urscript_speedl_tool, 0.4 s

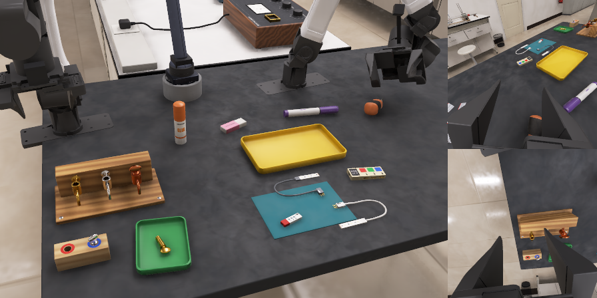R -300 387 665, 2 100 -1, 92 -1 40, 75. L 378 430 908, -32 34 -88, -85 31 43, 75. Camera 552, 1 58 82, 100 -1 0

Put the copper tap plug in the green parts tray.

speedl(in_tool([-0.013, 0.027, 0.002, 0.02, -0.04, 0.04]), a=5) # right
rq_move(65) # right
speedl(in_tool([0.000, 0.000, 0.000, 0.00, 0.00, 0.00]), a=5) # left
rq_move(0) # left
